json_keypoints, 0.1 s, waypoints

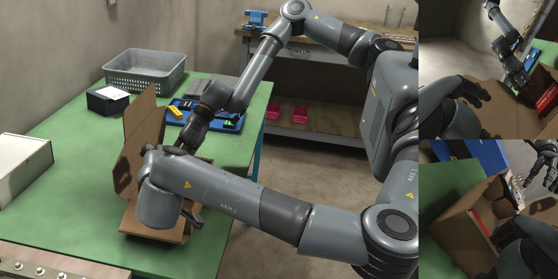R 609 -9 918, 42 4 -91, 4 100 7, 26, tips 17 26 123, 25 68 125, 6 68 125, -14 68 121. L 615 254 1028, 48 -49 -72, 3 84 -55, 90, tips 16 7 124, 28 -100 125, 6 -100 125, -17 -99 122. Base. Camera 380 963 1548, 14 -86 -49, -98 -18 5
{"right": {"points": [558.0, -14.5, 1027.1, 607.7, -32.1, 916.9, 609.7, 13.6, 920.0], "thumb": [17.0, 25.6, 123.4], "index": [25.4, 67.9, 124.5], "middle": [5.6, 68.1, 124.6], "ring": [-14.5, 68.3, 121.0]}, "left": {"points": [557.3, 312.9, 1115.0, 617.1, 299.9, 998.0, 613.8, 207.8, 1058.4], "thumb": [16.4, 7.0, 123.6], "index": [28.4, -99.6, 125.0], "middle": [5.6, -99.8, 124.6], "ring": [-17.3, -99.4, 121.5]}, "base": [0.0, 0.0, 0.000]}

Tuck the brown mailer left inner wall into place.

{"right": {"points": [557.6, -14.4, 1027.6, 607.5, -29.2, 917.6, 609.5, 11.1, 920.5], "thumb": [17.0, 30.6, 123.5], "index": [25.4, 63.9, 124.5], "middle": [5.6, 63.1, 124.6], "ring": [-14.5, 63.3, 120.9]}, "left": {"points": [557.4, 312.7, 1115.6, 617.0, 300.0, 998.7, 613.8, 208.1, 1058.3], "thumb": [16.6, 6.9, 123.6], "index": [28.4, -99.4, 125.0], "middle": [5.6, -99.4, 124.5], "ring": [-17.3, -99.3, 121.5]}, "base": [-0.1, 0.0, 0.001]}
